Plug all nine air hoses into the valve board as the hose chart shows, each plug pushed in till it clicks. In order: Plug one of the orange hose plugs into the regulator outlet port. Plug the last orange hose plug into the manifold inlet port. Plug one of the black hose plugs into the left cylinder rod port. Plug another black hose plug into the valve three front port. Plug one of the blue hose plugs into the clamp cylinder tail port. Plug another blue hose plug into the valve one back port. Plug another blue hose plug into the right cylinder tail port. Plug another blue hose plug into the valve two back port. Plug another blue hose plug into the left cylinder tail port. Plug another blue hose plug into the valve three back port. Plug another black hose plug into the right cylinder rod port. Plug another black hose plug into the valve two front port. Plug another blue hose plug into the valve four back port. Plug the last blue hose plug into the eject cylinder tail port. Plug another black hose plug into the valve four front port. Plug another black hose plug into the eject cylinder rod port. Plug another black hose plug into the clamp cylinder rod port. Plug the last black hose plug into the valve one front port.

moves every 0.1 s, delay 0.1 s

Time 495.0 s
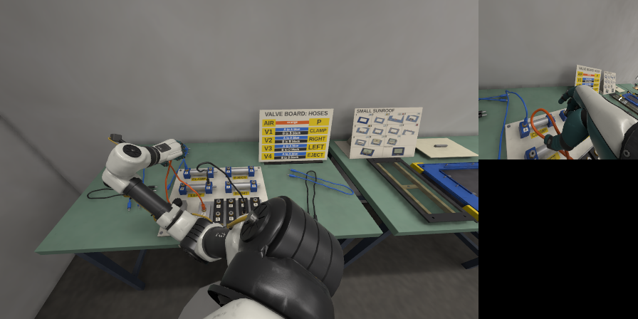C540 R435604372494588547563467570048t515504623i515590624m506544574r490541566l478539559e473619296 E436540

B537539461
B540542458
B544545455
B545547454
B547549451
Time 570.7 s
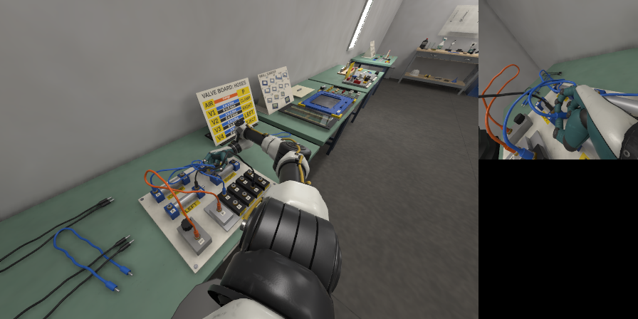C541 R475623365481534408402500520000t512534606i524554607m507545563r490543556l478542551e542581340 E436540

hold
Rt504509495i501489493
hold
R501498498
Rt503510495i495494496
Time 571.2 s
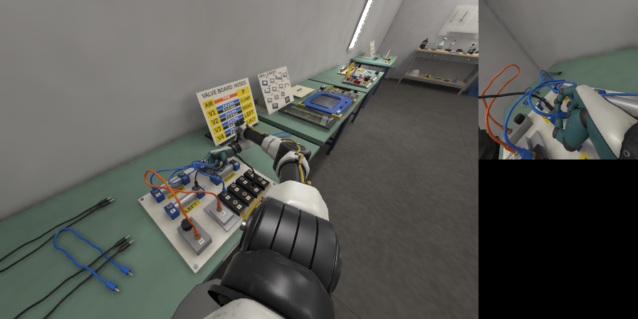C541 R475623365481534408402500520000t513535606i526554607m507545563r490543556l478542551e542581340 E436540

hold
hold
Rt504509495i502488493
hold
hold
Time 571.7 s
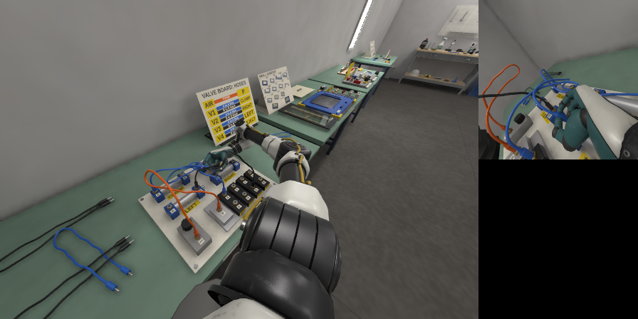C541 R475623365481534408402500520001t515535606i518557608m507545563r490543556l478542551e542581340 E436540

hold
hold
hold
R502493504
R504487510
R506483515
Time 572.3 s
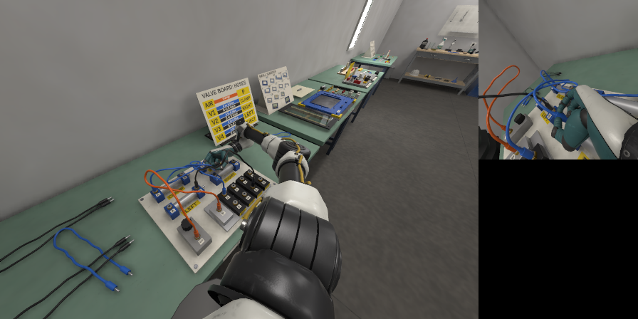C541 R476622367481534408402500520002t516534606i519556608m507545563r490543556l478542551e541581340 E436540

R508483517499501500500
R509485518
R508484518499501501500t501509496
R504477514502498499500t501512494i503486491
R500468511507495497500t501514493i503485490
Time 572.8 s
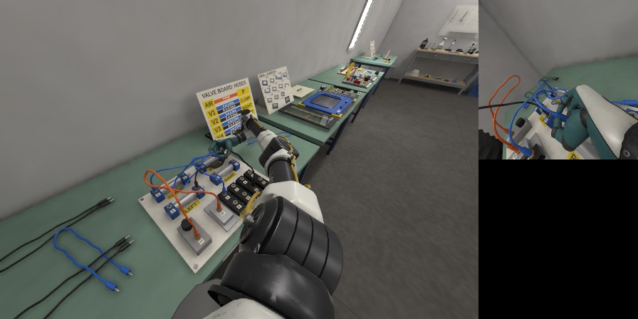C541 R480614378480533408402500521002t516534606i519556608m507545563r490543556l478542551e532580342 E436540

R495458511514494498500t502516491i504483488
R491452512519496500500t502518489i504481486
R489453516522500503500t503518490i504482487
R487456520523503506500t502513493i503485490m500500499r499500499l500501499
R486458522523504508500t501510495i502488492
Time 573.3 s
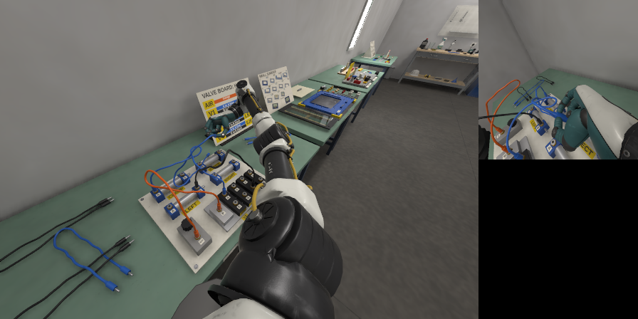C541 R476593388484560421401494515001t515535606i519556608m507545563r490543556l478542551e527571346 E436540

R485460522523504509500t502513494i503486491
R485461522523505510500t502515492i502484489l500500501
R486462522522505511500t503517490i501483488m500500501
R487461524521506511500t504519488i504480485
R486465523518507510500t505521487i505479483
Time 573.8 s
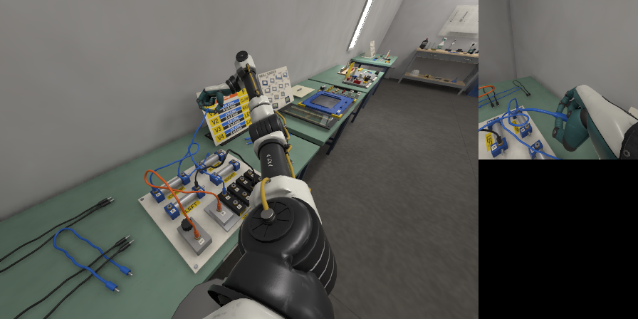C541 R467573403466582454406470516001t514535606i519556608m507545562r489543555l477542551e523564348 E436540

R481477520514507502500
R477490514511506492500
R474502507507506484500
R476511502505506478500
R479516498504506475500
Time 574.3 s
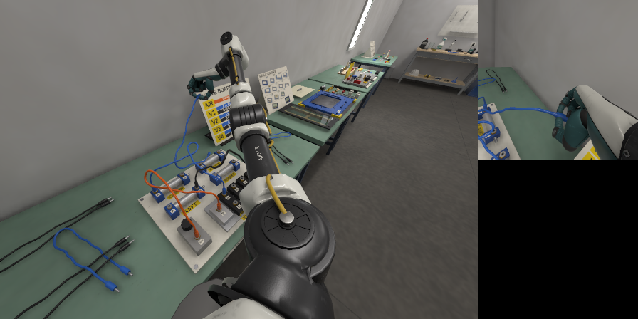C541 R457567414471593476405475521001t514535606i519556608m507545563r489543555l477542551e507555348 E436540

R482516496504507475500
R483518495505507476500
R483521495505507476500
R483524494506508476500
R483525493508509476500
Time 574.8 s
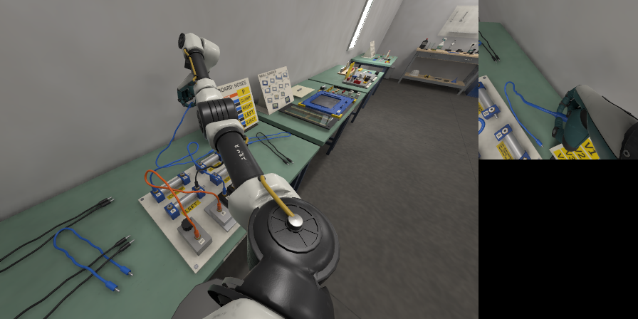C541 R448577414511598485407515532001t515535606i519556608m507545563r489543555l477542551e486550343 E436540

R483530493509509477500
R483531494510509479500
R484534494512510480500
R485535495514510481500
R486539496517510483500
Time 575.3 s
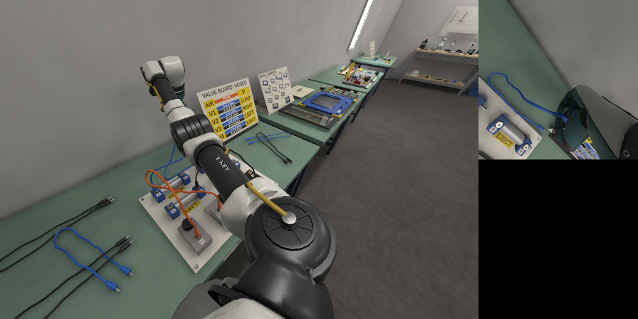C541 R441593413546589498426540553001t515535606i519557608m507545563r489543555l477542551e471558335 E436540

R487541496519510487500
R491545499517510496500
R495546502515510505500
R500547505513509513500
R503546507512508518500t503519490i504480485
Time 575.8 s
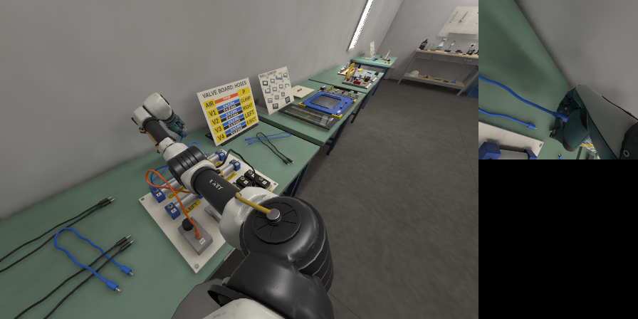C541 R436617415555583513442527577001t515535606i518557608m507545563r489543555l477542551e468580327 E436540

R505544506511506518500t504521488i505478483
R504541503509504515500
R502536500506502509500
R501531499503500504500t503517491i504481486m500500499
R500523498t502512494i503485489l501500499
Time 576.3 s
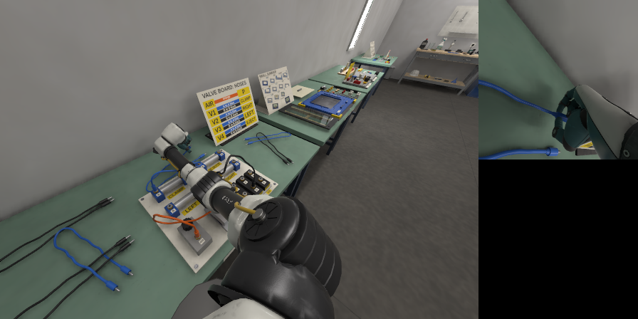C541 R436640418534591523445500584001t514535606i519556608m507545563r489543555l477542551e481601324 E436540

R501516498t502508497i502488492
R501508498
hold
Rt503510496l500500501
R501500498499500499500t504512494i500487491m500500501
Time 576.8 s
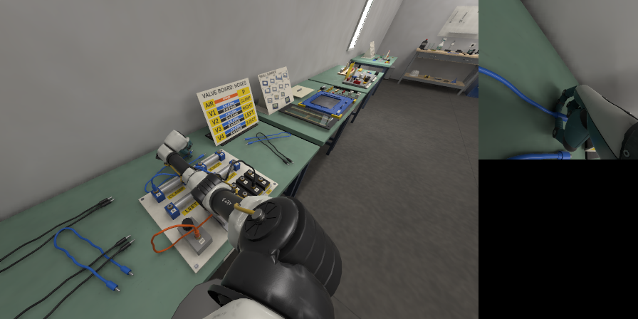C541 R436646418533591523445499583001t514535606i522556608m507545562r489543555l478542550e481603323 E436540

Rt504515492i500485489
Rt505517491i502482487
Rt506518490i505480484
Rt503510496i502489493
Rt500500501i499500500
